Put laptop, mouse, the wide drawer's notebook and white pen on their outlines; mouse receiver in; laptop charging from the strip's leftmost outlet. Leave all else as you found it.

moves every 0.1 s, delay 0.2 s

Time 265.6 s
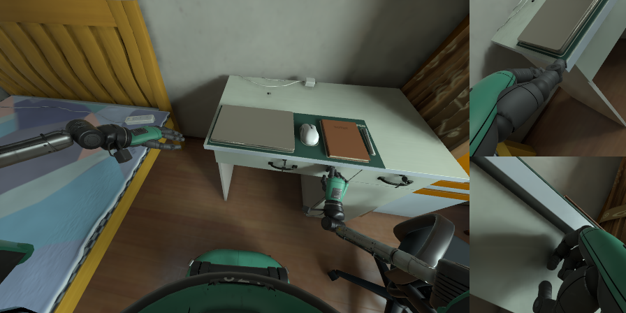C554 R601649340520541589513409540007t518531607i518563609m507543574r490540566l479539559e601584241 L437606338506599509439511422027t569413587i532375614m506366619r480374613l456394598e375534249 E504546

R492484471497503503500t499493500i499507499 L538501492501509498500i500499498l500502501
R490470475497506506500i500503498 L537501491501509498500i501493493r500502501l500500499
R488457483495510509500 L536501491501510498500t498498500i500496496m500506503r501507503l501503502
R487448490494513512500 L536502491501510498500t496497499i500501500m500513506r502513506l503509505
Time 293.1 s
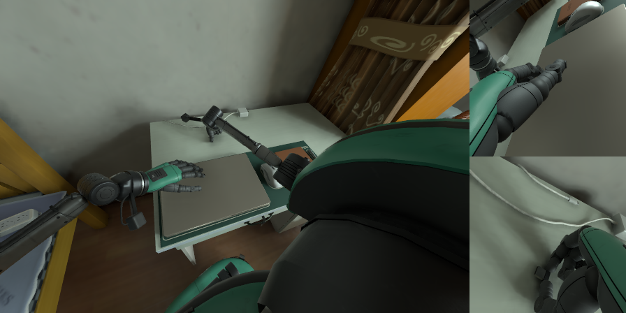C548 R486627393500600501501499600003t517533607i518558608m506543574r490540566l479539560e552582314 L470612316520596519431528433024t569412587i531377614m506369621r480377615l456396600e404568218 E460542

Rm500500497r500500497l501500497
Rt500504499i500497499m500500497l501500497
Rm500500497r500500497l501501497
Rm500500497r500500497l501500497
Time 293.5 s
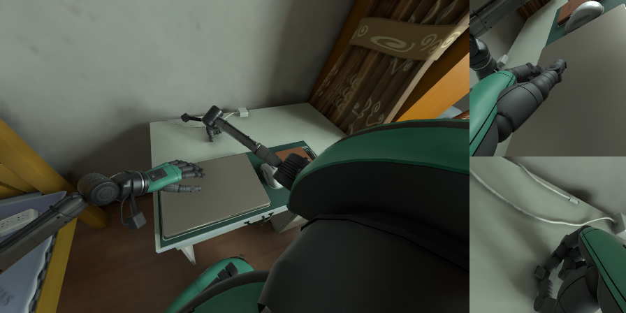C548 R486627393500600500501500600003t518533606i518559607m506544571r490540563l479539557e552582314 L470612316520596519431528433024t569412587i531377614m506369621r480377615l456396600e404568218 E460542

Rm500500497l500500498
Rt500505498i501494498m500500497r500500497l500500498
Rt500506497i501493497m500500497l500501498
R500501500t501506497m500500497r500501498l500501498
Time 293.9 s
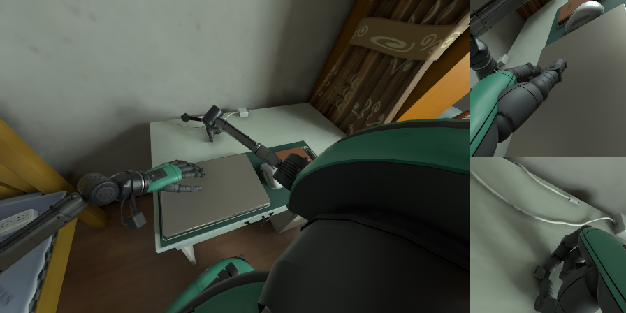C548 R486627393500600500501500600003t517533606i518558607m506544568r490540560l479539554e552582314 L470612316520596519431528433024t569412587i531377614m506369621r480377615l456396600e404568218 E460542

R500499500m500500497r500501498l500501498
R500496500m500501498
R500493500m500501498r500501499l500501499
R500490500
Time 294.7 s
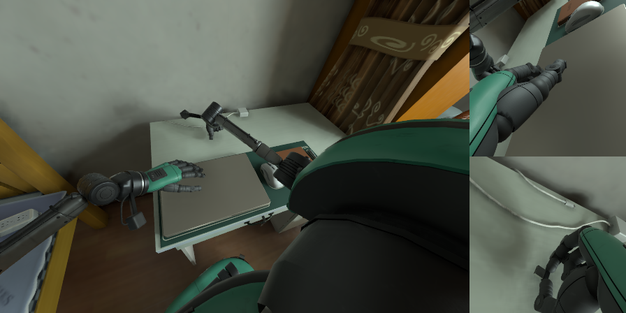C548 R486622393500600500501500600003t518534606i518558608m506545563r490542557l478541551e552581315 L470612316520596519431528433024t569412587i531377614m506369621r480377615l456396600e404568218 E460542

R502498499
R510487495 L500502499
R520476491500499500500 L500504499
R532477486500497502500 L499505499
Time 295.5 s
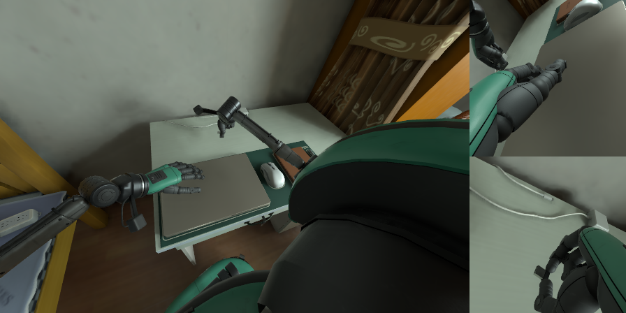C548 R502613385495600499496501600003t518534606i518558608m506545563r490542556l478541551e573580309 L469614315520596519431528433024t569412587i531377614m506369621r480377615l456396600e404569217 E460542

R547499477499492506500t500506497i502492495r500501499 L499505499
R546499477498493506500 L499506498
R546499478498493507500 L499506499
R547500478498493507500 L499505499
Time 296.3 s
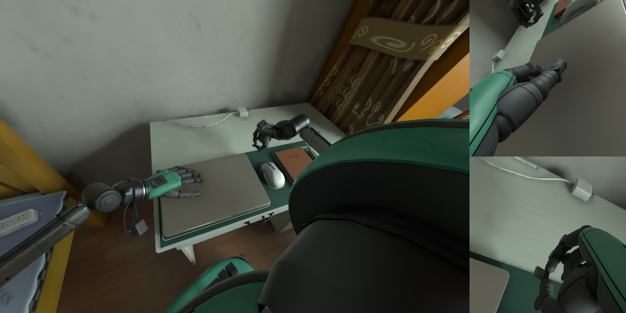C548 R540612367478597493475501597003t517534606i519558608m506545563r490543556l478542551e604572275 L468619314520596520432528432024t569412587i531377614m506369621r480377615l456396600e404571215 E460542

R543500480499493505500 L499505498
R528500487499495503500 L500503499
R511500495499498501500
L500501500
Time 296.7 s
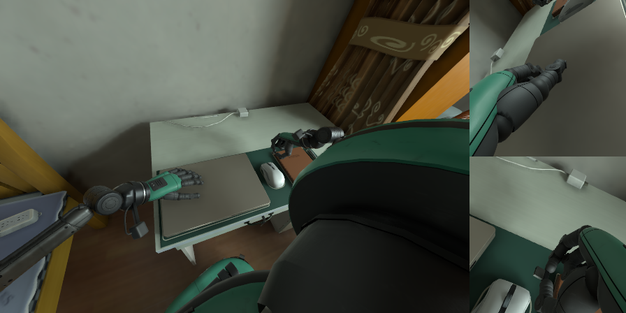C548 R557612359472595490466499594003t517534606i519558608m506545563r490543556l478542551e606570262 L468621314520596520432528432024t569412587i531377614m506369621r480377615l456396600e405571215 E460542

hold
hold
L500499500
hold
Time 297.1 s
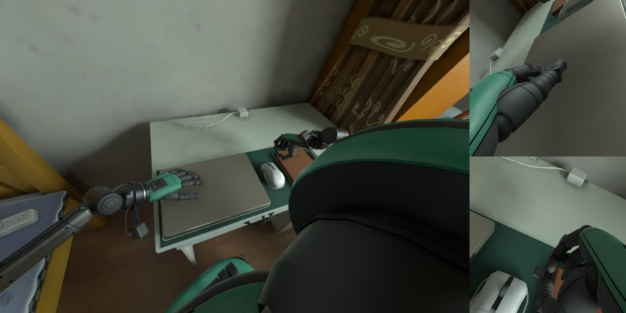C548 R557612359472595490465500594003t517534606i519558608m506545563r490543556l478542551e607570262 L468621314520596520432528432024t569412587i531377614m506369621r480377615l456396600e405572215 E460542

hold
L500499500
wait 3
L500502500
L500507499
L500511499
L499513499
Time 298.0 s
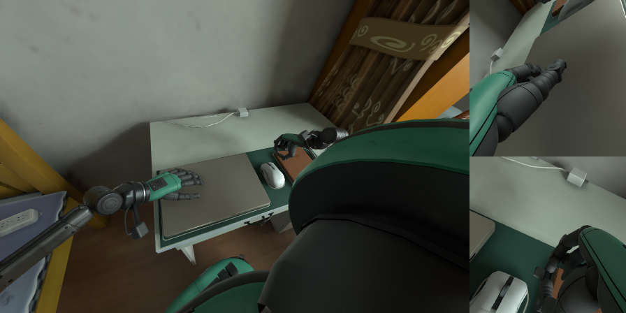C548 R557612359472595490465500594003t517534606i519558608m506545563r490543556l478542551e607570262 L468621314520596520432528432024t569412587i531377614m506369621r480377615l456396600e405572215 E460542

L498511499
L499510498
L499511498i500501500m500504503
L499512498m500506504r501502501
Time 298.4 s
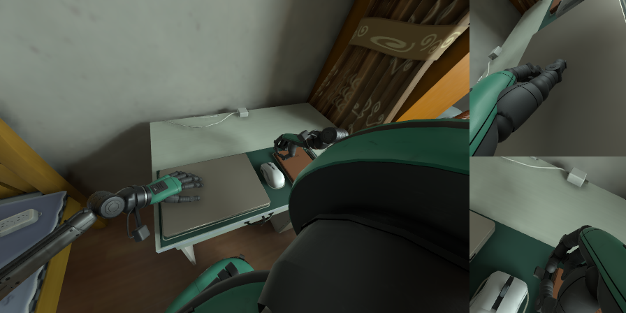C548 R557612359472595490465500594003t517534606i519558608m506545563r490543556l478542551e607570262 L468625314521596521432529433027t569412587i531376614m506365618r480376614l456396600e406573214 E460542

L498514498i500503501m500508505r501503502
L498514498i500504502m499510506r501504503
L498514498i500505503m499511506r501505503
Li500506504m499513507r500507504
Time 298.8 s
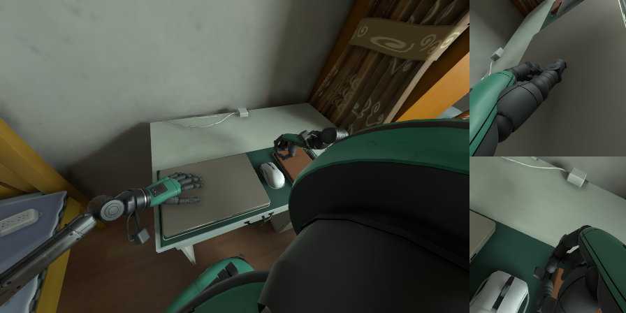C548 R557612359472595490465500594003t517534606i519558608m506545563r490543556l478542551e607570262 L467626314522595523433532433029t569412587i531374612m506363617r480373613l456396600e406575213 E460542

Li500507504m499515508
Lm499516509r501508505
Li499508505m499516509r501509505
R494502499501500498500 L498514497i499508505m499517510
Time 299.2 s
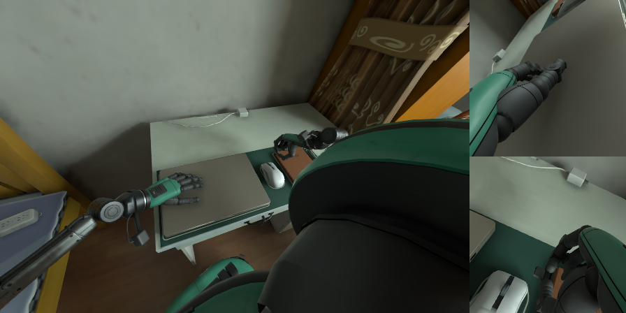C548 R557612359472595490465500594003t517534606i519558608m506545563r490543556l478542551e606570262 L467627314523594524433533434028t569412587i531375612m506364617r480374613l456396600e406575213 E460542

R483506496502500493500 L498516497494500504500i499508505m499518510r501509505
R475509493503500490500 L497518497i499508505m499519510r501509505
R472510492504500488500 Li500509505m499520510
R472511493504500488500 L497519497m499521511r501510505
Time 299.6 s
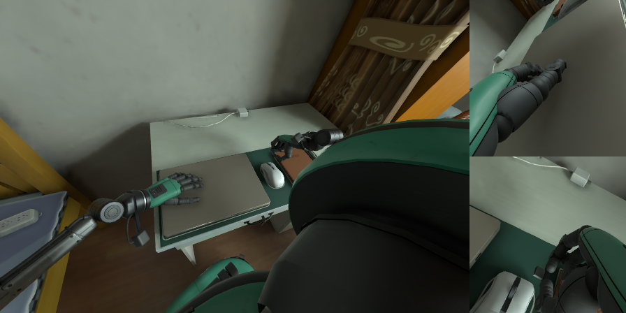C548 R551614357479598492465500594003t517534606i519558608m506545563r490543556l478542551e606570263 L468627315523594526433535434028t569412587i531375613m506364618r480375614l456396600e407575213 E460542

R472511493504499488500 Li500510505m499522511r501510506
R474511493504499490500 L496519496m499523511r501511506
R478513495503500492500 L496520496i499511505m499524511
R484515497502500494500 Lm499525511r501512506
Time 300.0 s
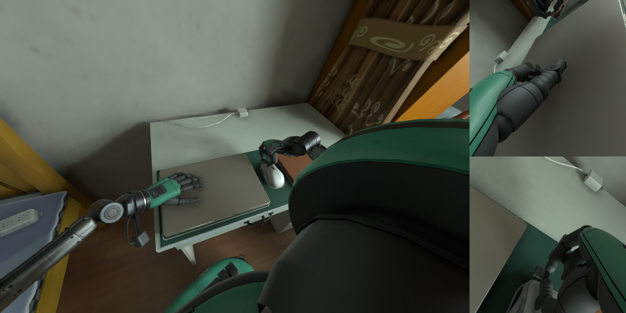C548 R541619354495600498465500594003t517534606i519558608m506545563r490543556l478542551e605572266 L468627315524593526433536434027t569412587i531376613m506365618r480375614l456396600e407576212 E460542

R490517498 Lm499526512
R495515499 Li499511506m499526512
Li499511506m499527512r501512506
hold
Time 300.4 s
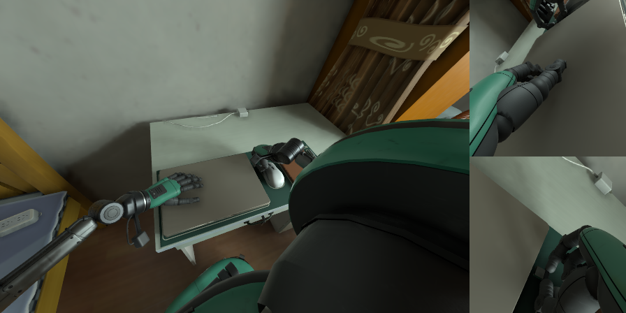C548 R537625352501600500465500594003t517534606i519558608m506545563r490543556l478542551e602575267 L468627315524593527433536435026t569412587i531377613m506366618r480376615l456396600e407576212 E460542

R499501501 Li499512506m499528512
Lm499529512
Lr502512506
R500502501 Lm499530512
R500504501 Lm499531512
R499505501 Li499512506
R499501501 Lm499531512
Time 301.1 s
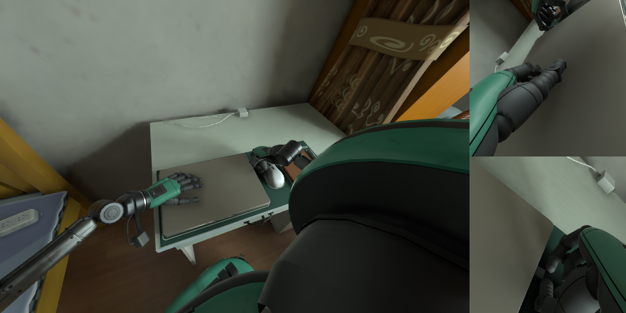C548 R537626352500600500465500594003t517534606i519558608m506545563r490543556l478542551e602575267 L468627315524593527433536435026t569412587i531377614m506366619r480377615l456396600e407576212 E460542

Lm499532512r502512505
hold
Lm499532512
Lm499532512
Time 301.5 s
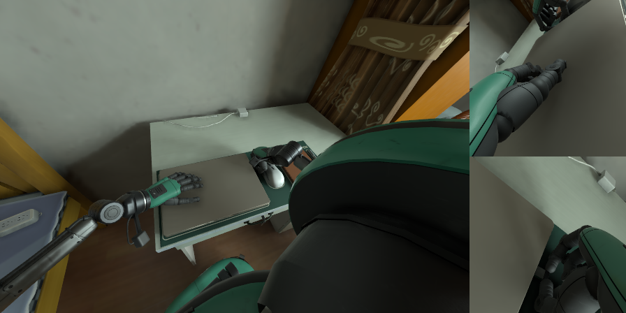C548 R537626352500600500465500594003t517533606i519558607m506545563r490543556l478542551e602575267 L468626315524593527434536435025t569412587i531378614m506367619r480378616l456396600e407576212 E460542

Lm499533512
Lr501510505
L496522495m499533512
L497522496i499510505r501509505
L498522496m499534512
L499522496
L499523496i499509504r502508504
L499523496
Lr502507503
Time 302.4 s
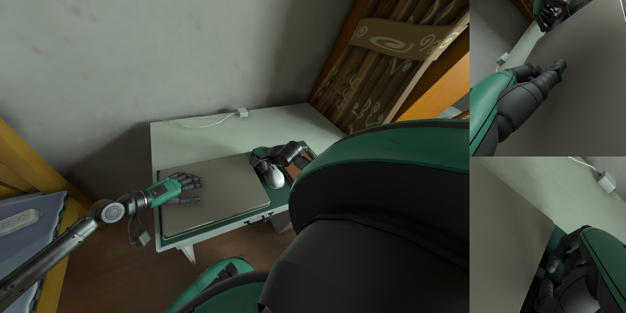C548 R537626352500600500465500594003t517533606i519558607m506545563r490543556l478542551e602575267 L469626316524593528434537435023t569412587i531380615m505369621r480379617l456396600e407576213 E460542

Li500507503r502506503
Rt501506498 Lm500532511
R500500503499502501500 Li500506503
R501499504499504503500 Lr502505502
R500499504499504504500 Li500505503r502504502
R498500504499502503500 Lm499531511
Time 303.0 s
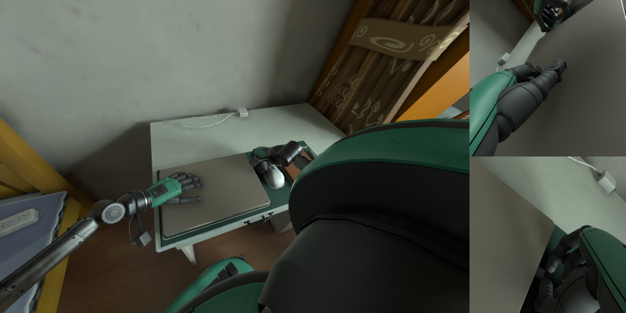C548 R537625353499600500467500594003t518533607i519558607m506545563r490543556l478542551e602576267 L469626315524593528434537435023t569412587i531380615m506369620r480379616l456396600e407576213 E460542

R498500504
Li499505503r501504502
R499501502 Lr501503502
Li499504503
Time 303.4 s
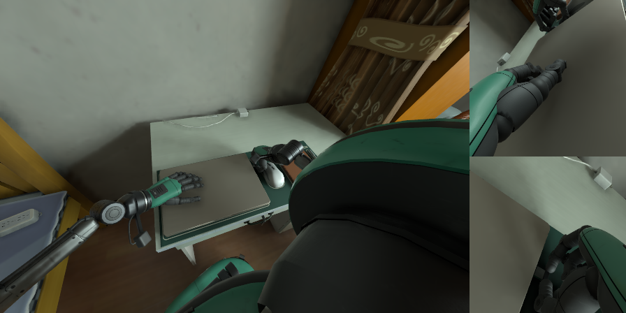C548 R536625353496600499469499595003t518533607i519558607m506545563r490543556l478542551e601576267 L468626315525593528434537435023t569412587i531379615m506369620r480379616l456396600e407576212 E460542

hold
Li500504502r502503502
hold
hold
Lr501503501
R499503504 Lm500531512
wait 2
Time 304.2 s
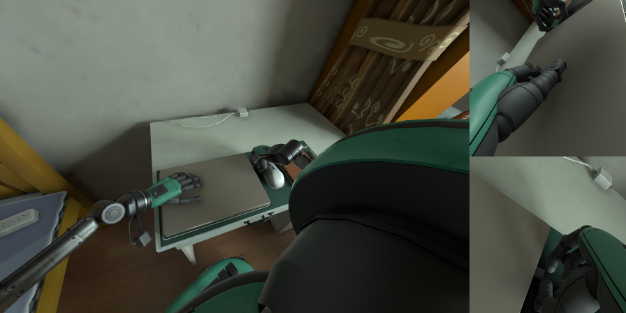C548 R536625354496600499469499595003t518533607i519558607m506545563r490543556l478542551e601577267 L468627315524593528434537435024t569412587i531378614m505368620r481377615l456396600e407576212 E460542

hold
R500500500499499500500 Li500505502r500503502
R500499499499498500500 L499522496
R499499500499498500500
R499500501
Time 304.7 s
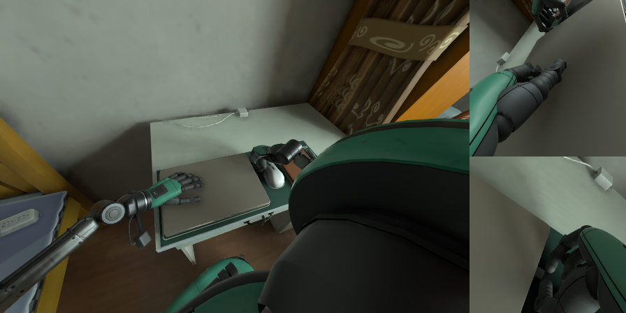C548 R536625354496600499468500595003t518533607i519558607m506545563r490543556l478542551e602576267 L468627315525593528434537434025t569412587i531378614m506367620r480377615l456396600e407576212 E460542

Li500505503m500533512
L499523496
hold
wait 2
R499502502
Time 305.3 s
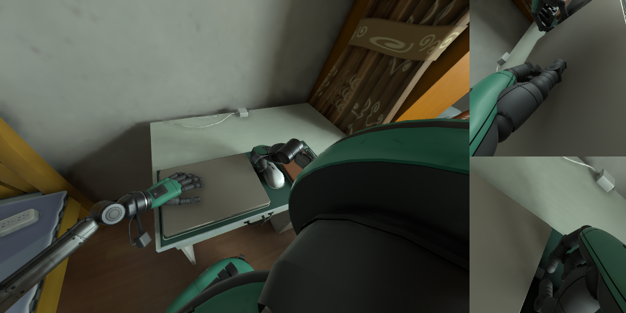C548 R536625353496600498467500594003t518533607i519558607m506545563r490543556l478542551e602576268 L468627315525593528434537435025t569412587i531377614m505367619r480377615l456396600e407576212 E460542

Lm500534512r500504503
R498501502
Li500506504
R498501502
R498502501
hold
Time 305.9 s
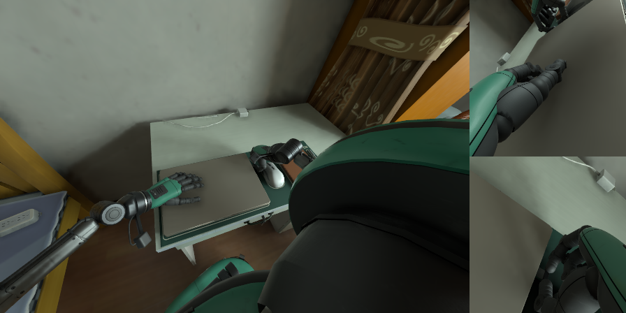C548 R535625353496600498467500594003t518533607i519557607m506545563r490543556l478542551e602576268 L468627315525593528434537435025t569412587i531377614m505368620r480377616l456396600e407576212 E460542

R498501501 Lr500504502
R497501501
Li500506503
R498501501
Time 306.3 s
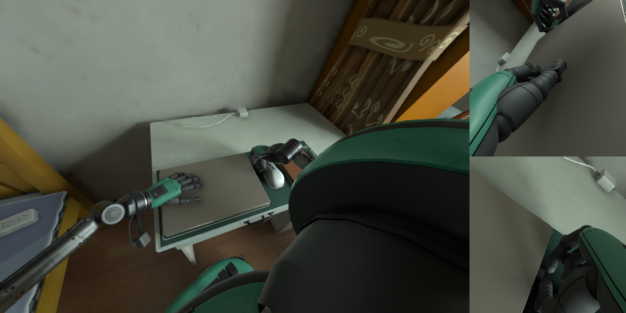C548 R535625353496600498467500594003t517533607i519557607m506545563r490543556l478542551e601576268 L468627315525593528434537435025t569412587i531377614m505368620r480377616l456396600e407576212 E460542

Lr500504501
hold
hold
hold
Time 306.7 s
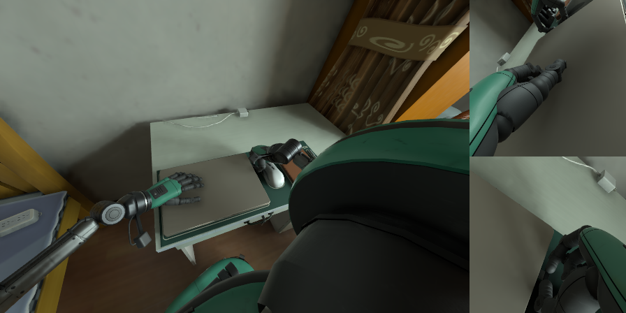C548 R534625353496600498467500594003t517533607i519557607m506545563r490543556l478542551e601576268 L468627315525593528434537435025t569412587i531377614m505368620r480377615l456396600e407576212 E460542

R498501501 Lr501504502
hold
R498502501 Li501506502r501503502
R498502501
hold
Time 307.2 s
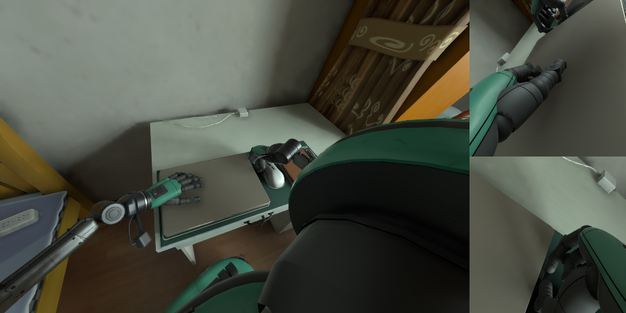C548 R534625353496600498467500594003t517533607i519557607m506545563r490543556l478542551e601576268 L468627315525593528434537435025t569412587i531378614m505368620r480377615l456396600e407576212 E460542

hold
R498501501t502514492i502488493m500500501r500500501 Lr500503503
Rt503521487i503482488 Li500505503
R497501501t504524484i505479485
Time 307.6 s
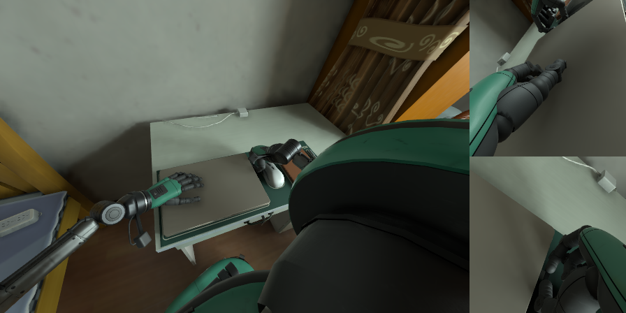C548 R534625353496600498467500594003t517533607i519557607m506545563r490543556l478542551e601577268 L468627315525593528434537434025t569412587i531378613m506368620r480377615l456396600e407576212 E460542

Rt504525483 Li500505504r500504502
R497501501m500500499r500500499
R497501501t504526482
Ri505479485 Li500506503r500504502
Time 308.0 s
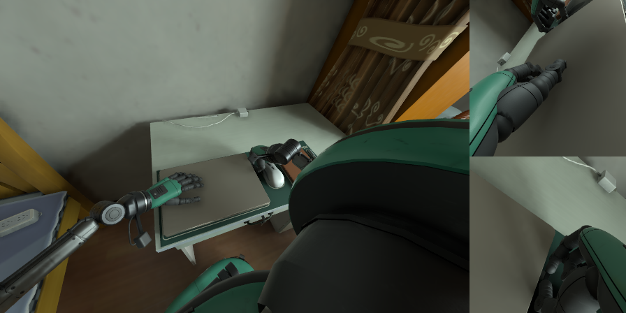C548 R534625353496600498467500594003t517533608i519557607m506545564r490543557l478542551e601577268 L468627315525593528434537434025t569412587i531377614m505368620r480376616l456396600e407576212 E460542

R496501501
hold
hold
R498501501 Lr500504502
hold
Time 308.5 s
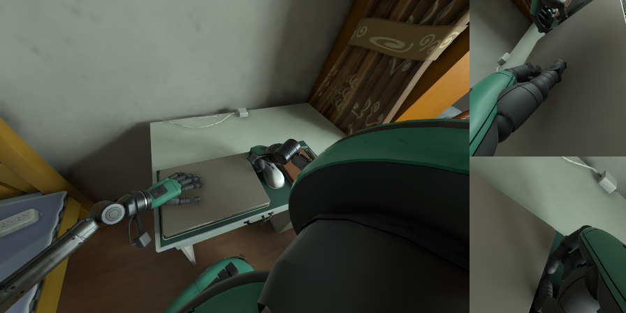C548 R533625353496600498467500594003t517533608i518557608m506545563r490543556l478541551e601577268 L468627315525593528434537434025t569412587i531378614m505368620r480377615l456396600e407576212 E460542

hold
R497501501
R496501501 Lm501533512r501505501
hold
R496501500
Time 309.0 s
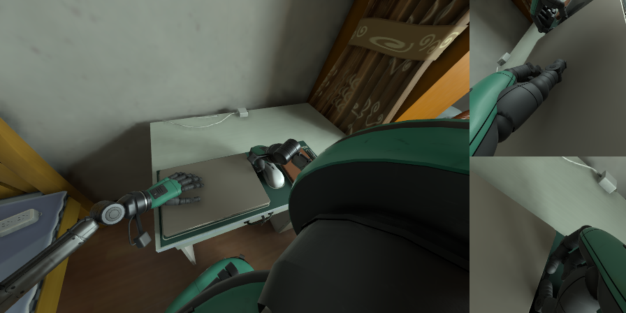C548 R533625353496600498467500594003t517533608i518557608m506545563r490543556l478541551e601577268 L468627315525593528434537435025t569412587i531378614m505368620r480377615l456396600e407576212 E460542

R495501500
Lr500503502
R495501500499500500500
R496501500 Lr500503503
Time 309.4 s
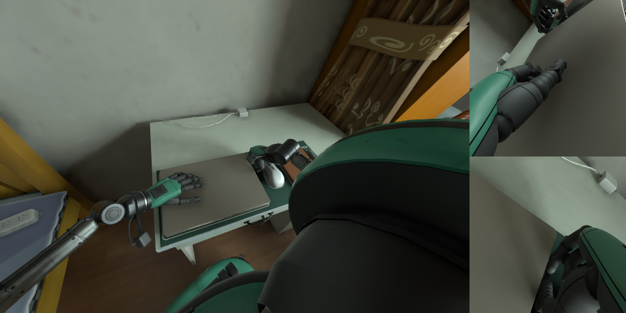C548 R533625352496600498467500594003t517533608i518557608m506545563r490543556l478541551e601577268 L468627315525593528434537434025t569412587i531378614m506368620r480378615l456396600e407576212 E460542

Lr500503503
Li500506502
Lr500503502
R497501500 Lm500532512r500503502
R498501501 Li500505503
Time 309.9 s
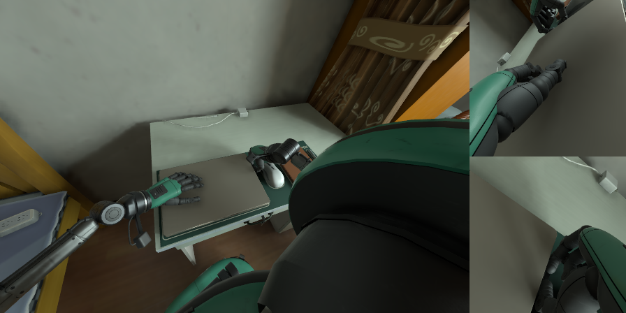C548 R533625352496600498467501594003t517533608i518557608m506545563r490543556l478541551e600577269 L468627315525593528434537434024t569412587i531378614m506368620r480377616l456396600e407576212 E460542

hold
R499502501
hold
hold
R499501502
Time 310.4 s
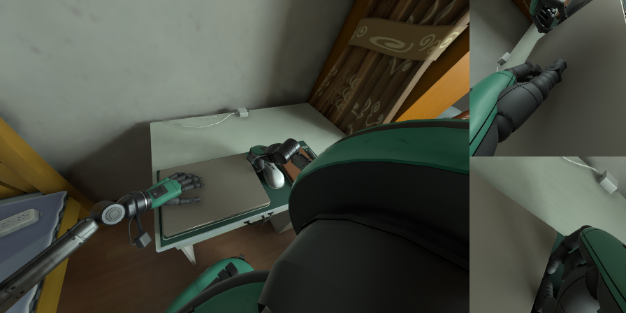C548 R533625352496600498467501594003t517533608i518557608m506545563r490543556l478541551e601577268 L468627315525593528434537434025t569412587i531377614m506367619r480376615l456396600e407576212 E460542

Li500506504
Lr500504502
hold
Lm501533512
Rt504526480i505479485r500501500 Lr500504502
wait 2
Rt503519487i503484490
Rt501506497i501495498 Lr500505502
Rt500499500i499500500 Li500507503
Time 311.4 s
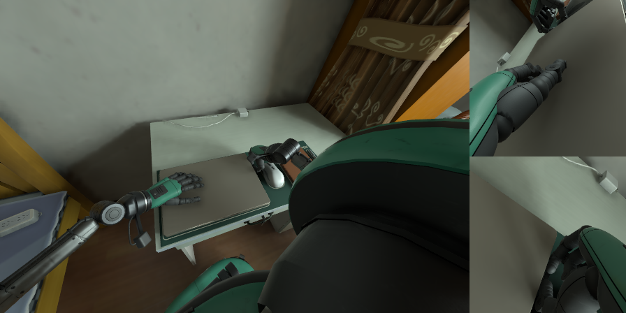C548 R533624352496600498467501594003t517533608i519557608m506545563r490543556l478542551e601577269 L468627315525593528434537434025t569412587i531377614m506368620r480377615l456396600e407576212 E460542

Rt500498500i499501500 Lm500533512
Rt500497500i500502500
R500502502t500497500i500503500
Rt500494500i499507500m500499502r500499501l500499501
Rt500497499m500499506r500498504
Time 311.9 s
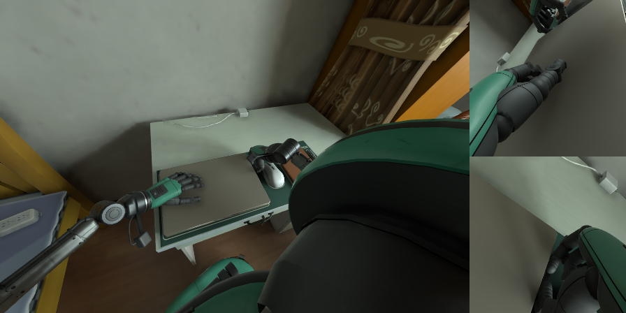C548 R533624352496600498467501594006t517531608i518559608m506545563r490543556l478542551e601577269 L468627315525593528434537434025t569412587i531378614m506368620r480377615l456396600e407576212 E460542

Rt500500499m500499508r500497506l501498505 Lr501504502
Rm500499507r500499504l501499504
Rm500500505
Rm500500503r500500502l500500502 Lr500504503
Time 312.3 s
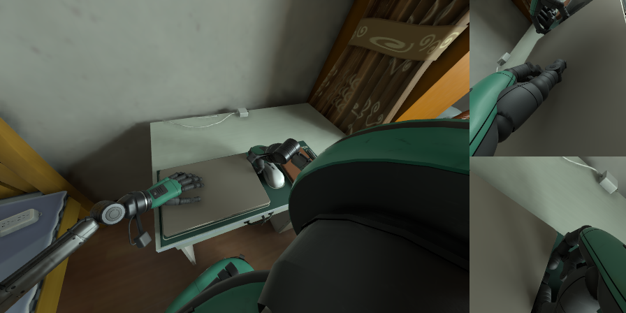C548 R533625352496600498467501594012t517528607i517565608m506543569r490541561l479540554e601577269 L468627315525593528434537435025t569412587i531378614m506368620r480377615l456396600e407576212 E460542

Rm500501502
Rr500500502l500500502
Rr500500502l500500502 Li499506504
R500501502r500500502
R503501503 Lm501534512
